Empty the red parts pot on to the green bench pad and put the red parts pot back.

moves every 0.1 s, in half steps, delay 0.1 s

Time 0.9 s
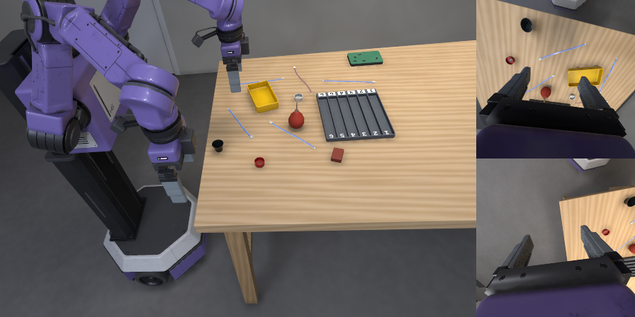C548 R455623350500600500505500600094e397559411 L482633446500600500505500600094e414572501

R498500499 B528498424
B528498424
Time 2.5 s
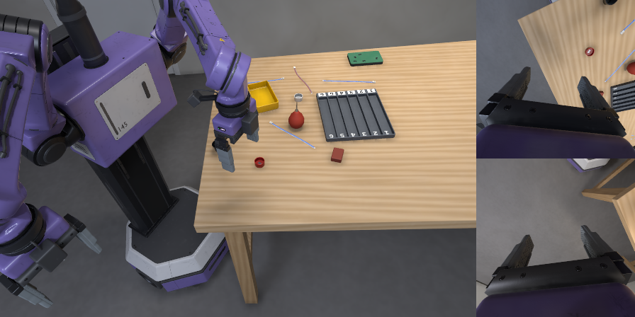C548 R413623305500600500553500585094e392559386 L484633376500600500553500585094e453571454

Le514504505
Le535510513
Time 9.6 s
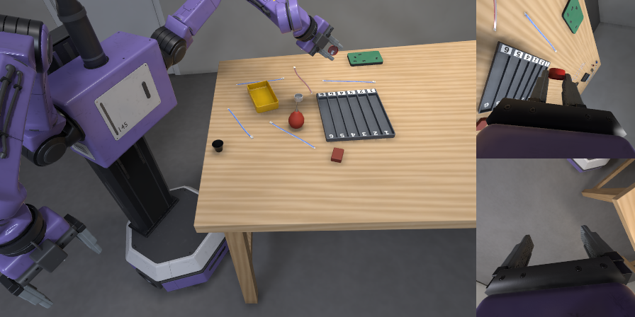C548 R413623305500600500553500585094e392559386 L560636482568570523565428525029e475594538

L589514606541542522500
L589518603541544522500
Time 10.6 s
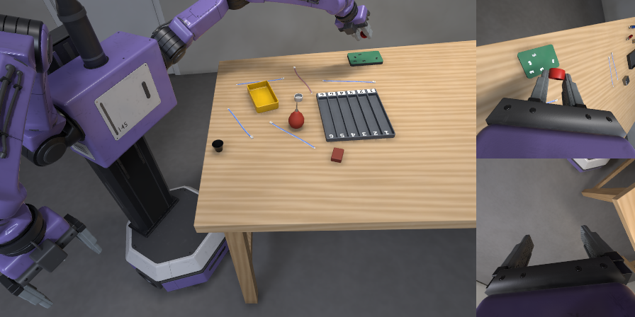C548 R413623305500600500553500585094e392559386 L594649522558577526574464443029e483602533

L547582544547560524500
L531574525540550519500
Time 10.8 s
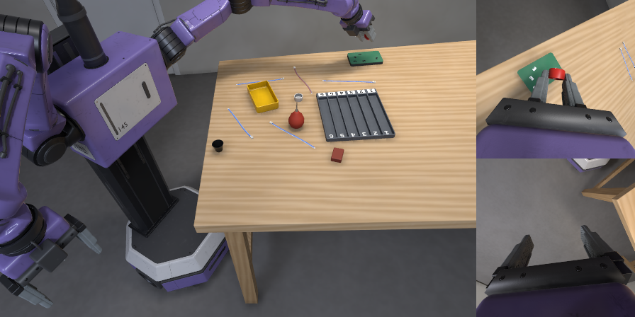C548 R413623305500600500553500585094e392559386 L600655528557578527565478427029e486605529

L519562511530538514500
L509538501519524508500
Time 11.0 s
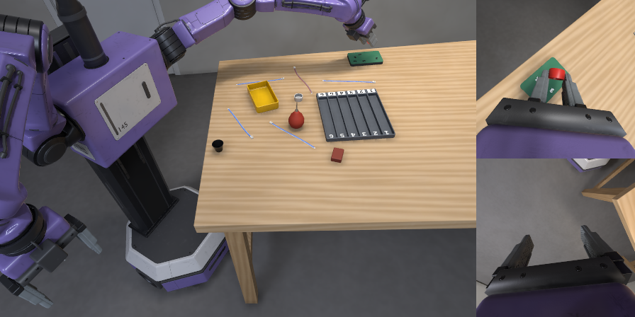C548 R413623305500600500553500585094e392559386 L603661531556578528554491416029e489608525

L504520498
hold
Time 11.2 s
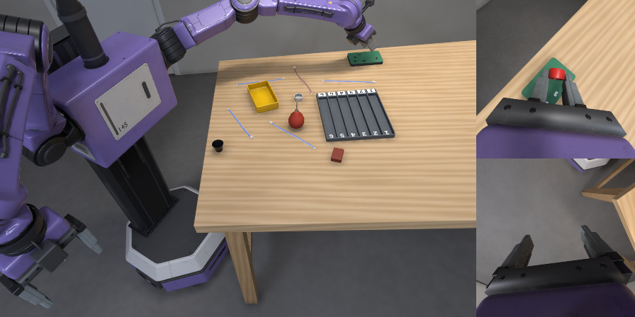C548 R413623305500600500553500585094e392559386 L604665532556578528547498412029e490610524

hold
hold
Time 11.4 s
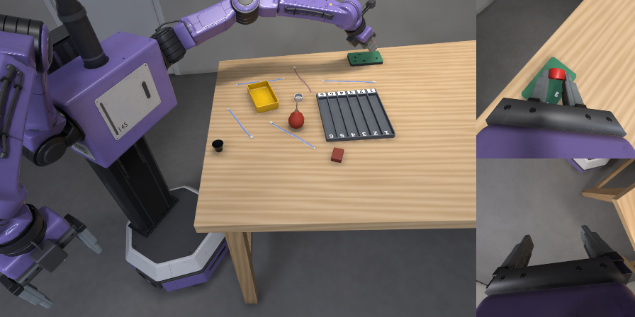C548 R413623305500600500553500585094e392559386 L604666532556578529545500411029e490611523

hold
L500500500503500492500
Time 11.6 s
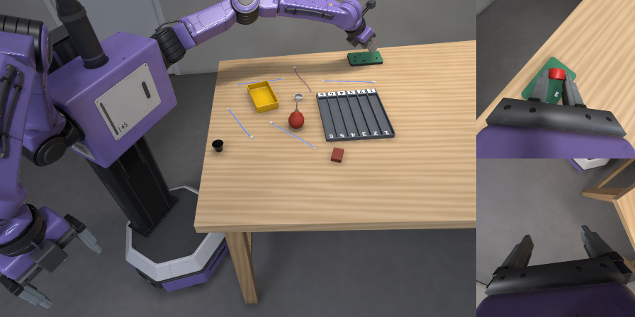C548 R413623305500600500553500585094e392559386 L604666531556578528545500411029e490611523

L500504500509500484500
L499510502513500475500e483492534
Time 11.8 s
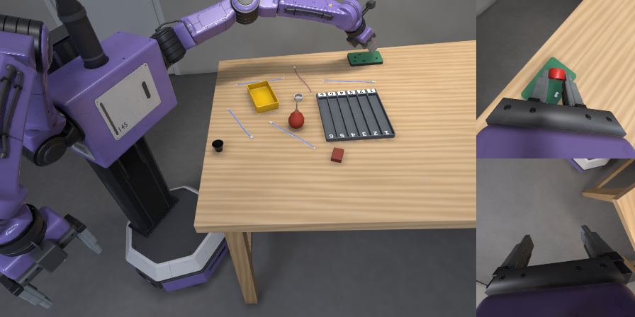C548 R413623305500600500553500585094e392559386 L604666532557576529545500411029e490611524

L499516502516500467500
L500520503517502463500
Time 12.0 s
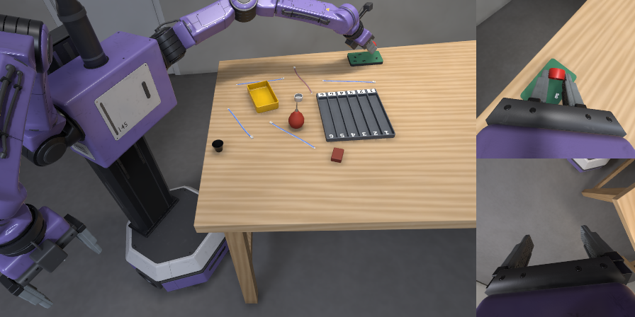C548 R413623305500600500553500585094e392559386 L604667532562571532545501411029e489610526

L500520500518502461500
L500518497517502466500
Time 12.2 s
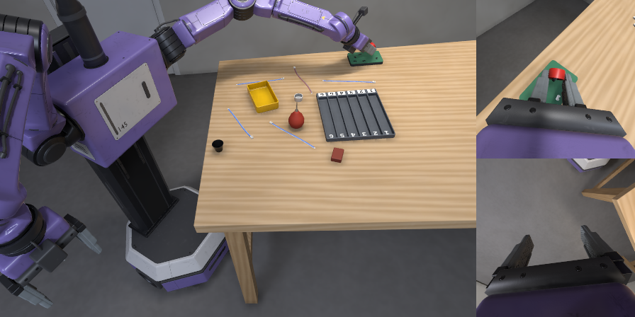C548 R413623305500600500553500585094e392559386 L604668532569563536545500411029e487609529

L500510497516502467500
L498504499514502470500
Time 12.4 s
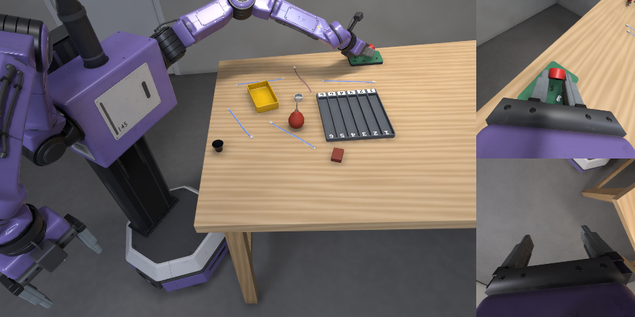C548 R413623305500600500553500585094e392559386 L604670532575554538545500411029e487609530

L498502499513502475500
L498500499512500477500
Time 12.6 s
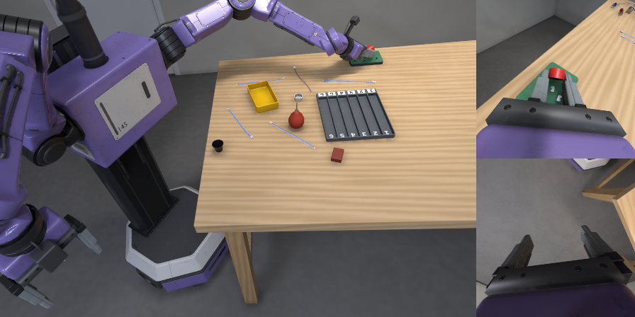C548 R413623305500600500553500585094e392559386 L604670532579546540545500411029e487610531

L500500497511500478500
L500500500511500478500
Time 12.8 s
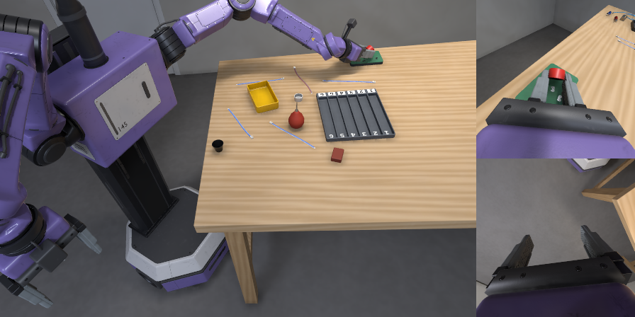C548 R413623305500600500553500585094e392559386 L604670532582540541545500411029e486611531

L500500500510500480500
L500500500510500480500
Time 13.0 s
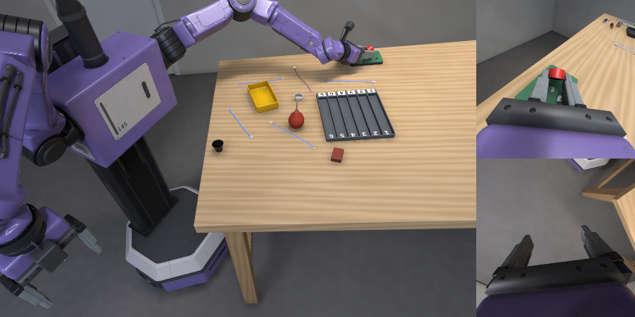C548 R413623305500600500553500585094e392559386 L604670532584534542545500411029e487611531

L498498499508500481500
hold
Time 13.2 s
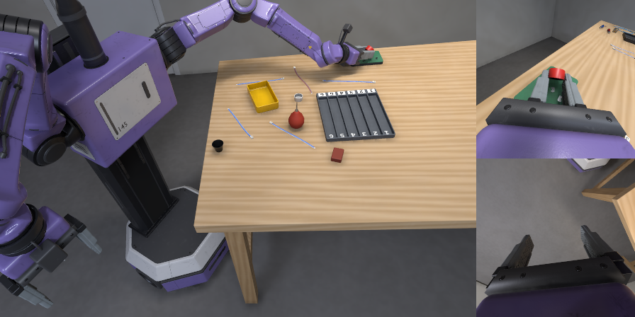C548 R413623305500600500553500585094e392559386 L604670532586529543545500411029e487612530

hold
hold
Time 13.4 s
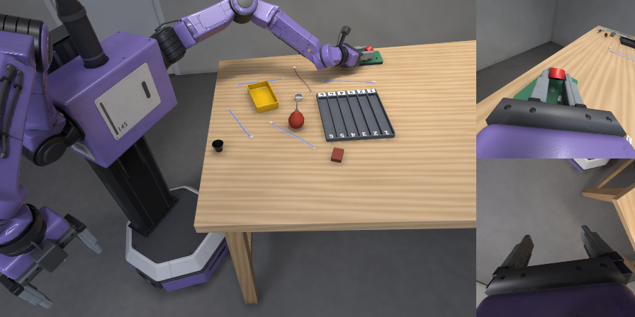C548 R413623305500600500553500585094e392559386 L604670532587525543545500411029e487613530

hold
hold
L500482497492500501500
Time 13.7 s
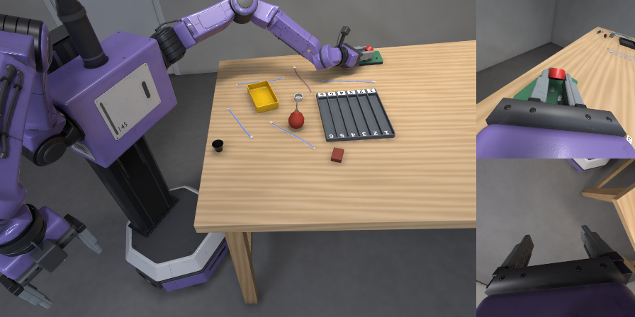C548 R413623305500600500553500585094e392559386 L603670532587524543545500411029e487613530

L496462495483498503500
L486432485466494503500e466482547
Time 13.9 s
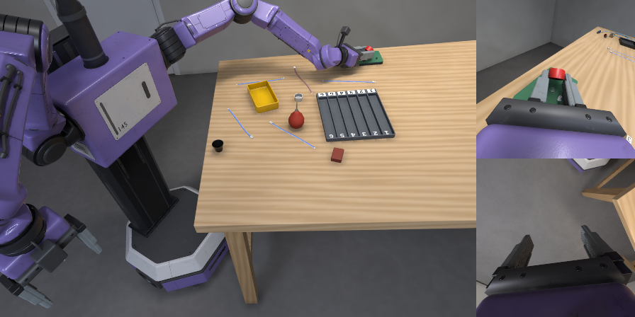C548 R413623305500600500553500585094e392559386 L603670532587525543545499411029e487613530

L475410473452490502500
L460400456438484500500
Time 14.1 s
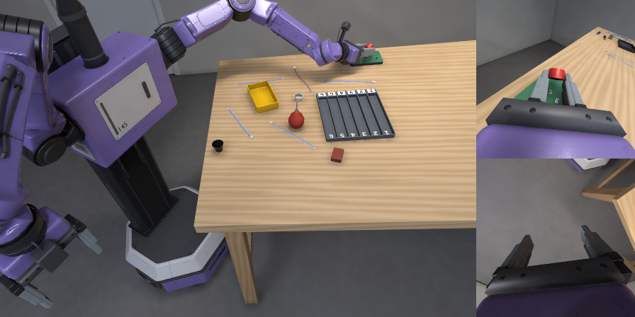C548 R413623305500600500553500585094e392559386 L603666531586528542546494411029e485611533

L447402440434482497500
L436412425430478494500
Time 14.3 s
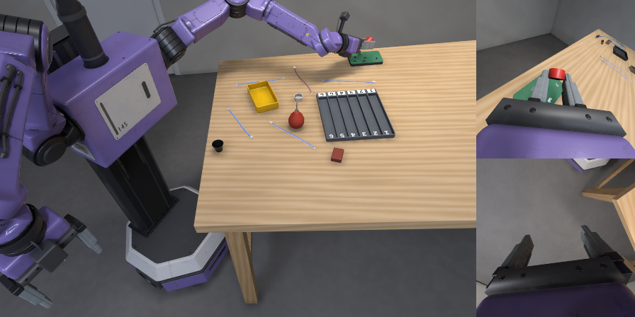C548 R413623305500600500553500585094e392559386 L600658528584535541549480415029e482610538

L427424416431476493500
L422434410433472491500
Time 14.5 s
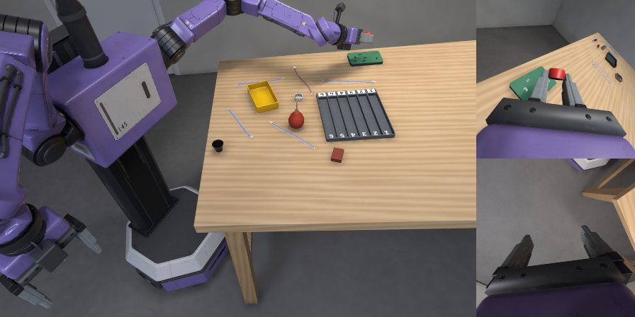C548 R413623305500600500553500585094e392559386 L595651523583541538553464423029e478610542

L417444406434470489500
L415452402435468491500
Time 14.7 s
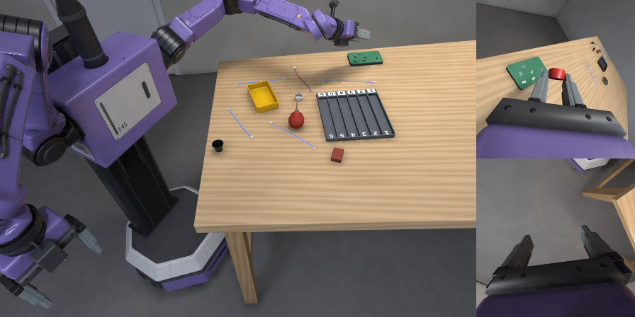C548 R413623305500600500553500585094e392559386 L590645516581546535557449435029e476610544

L412460400437468489500e498490499
L410466396438468490500
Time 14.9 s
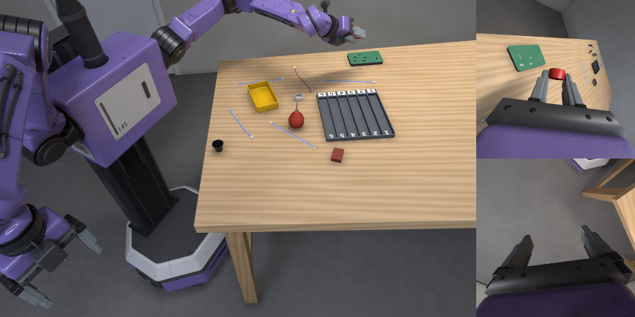C548 R413623305500600500553500585094e392559386 L583641509580550533560437450029e475610545

L407474396439466489500
L408478395440466487500
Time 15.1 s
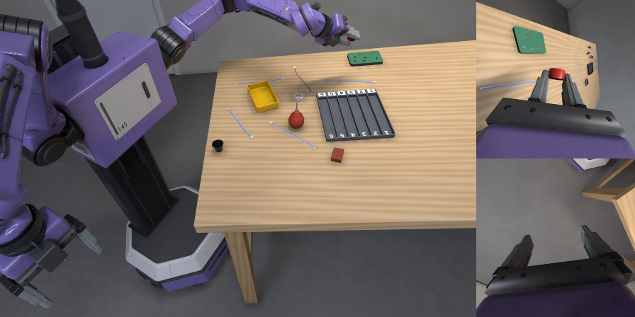C548 R413623305500600500553500585094e392559386 L576638501579553531561428467029e475609545

L408484395442464488500
L406488394443464486500
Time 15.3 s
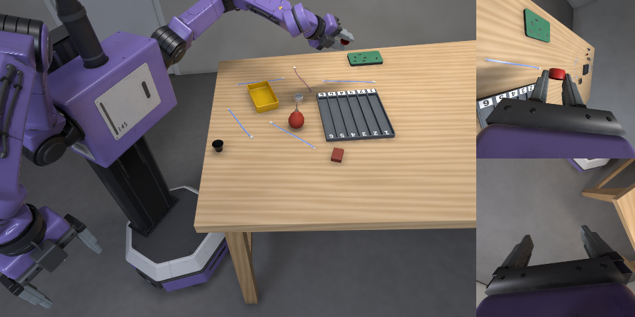C548 R413623305500600500553500585094e392559386 L569636492578555529561422485029e476606544

L406494394445464488500
L406498394445464488500e514444449
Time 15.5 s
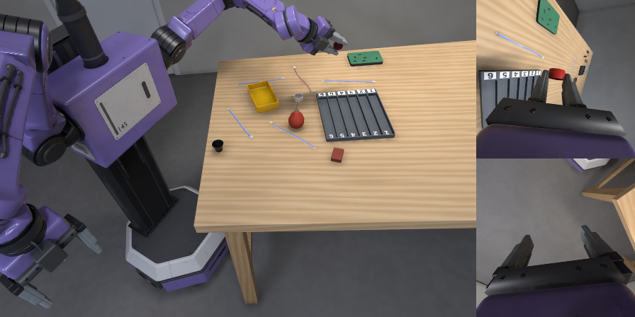C548 R413623305500600500553500585094e392559386 L561635484577557528559419504029e477603541

L406502394445464488500e515440442
L408506392445464488500e513438433
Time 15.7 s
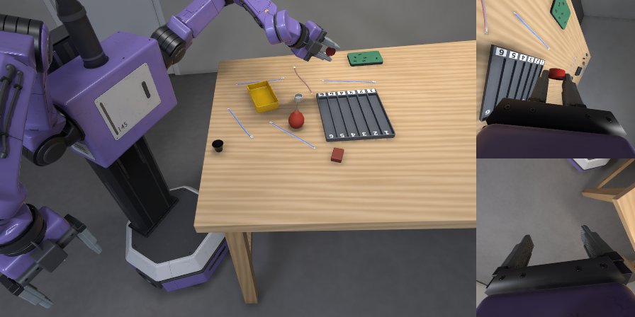C548 R413623305500600500553500585094e392559386 L554634476577558526554419521029e477598538

L408510392446464486500e510432421
L406516391446464486500e507430411
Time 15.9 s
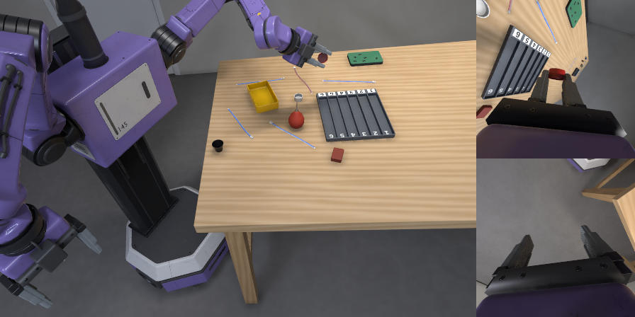C548 R413623305500600500553500585094e392559386 L547635467577559525548421538029e479593533

L406518391448464487500e504430402
L408522392448466487500e498432393
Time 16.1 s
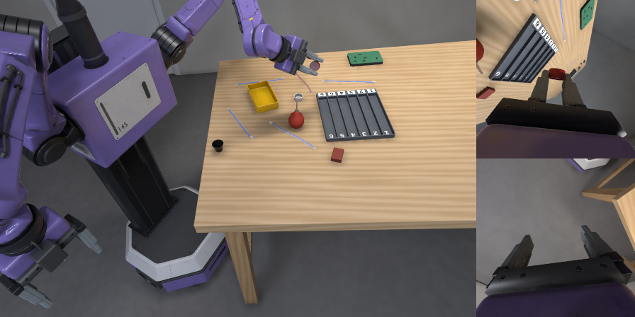C548 R413623305500600500553500585094e392559386 L539635459577560524541426554029e479588526

L409526393449466486500e493438387
L408534395449466486500e487444380
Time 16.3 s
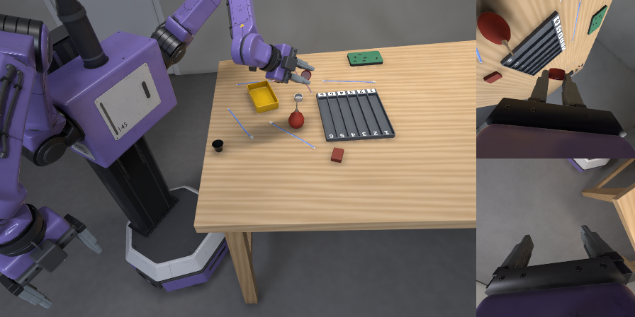C548 R413623305500600500553500585094e392559386 L534636452577560523534432564029e479582518

L410538396448466487500e482452374
L411544397448466487500e477462370
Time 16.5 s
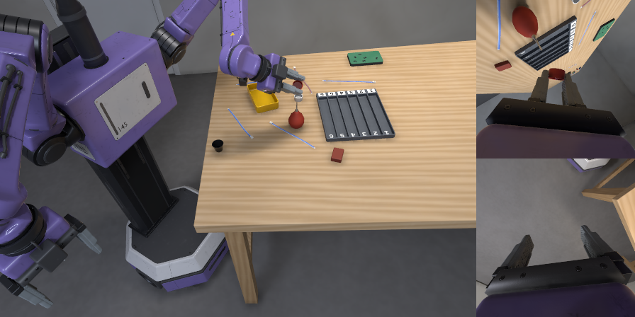C548 R413623305500600500553500585094e392559386 L525639442577560522523442579029e478577509

L413550398448466487500e474472368
L415558399448466487500e471484366
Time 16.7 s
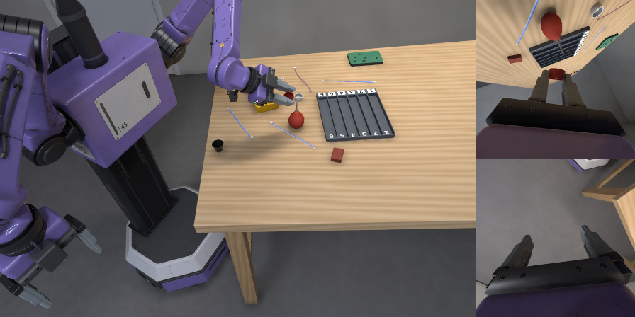C548 R413623305500600500553500585094e392559386 L518642434578560520513454588029e477573498

L419564403449468488500e465494367
L423578408451468489500e466508370
